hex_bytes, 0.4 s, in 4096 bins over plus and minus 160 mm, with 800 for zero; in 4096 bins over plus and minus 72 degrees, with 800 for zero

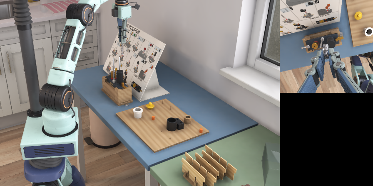R -88 662 1815, 0 100 1, 52 1 -85, 12. Base. Camera 1001, 0 48 88, 100 -1 0

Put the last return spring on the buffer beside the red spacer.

7B971589D800800800F08800800800
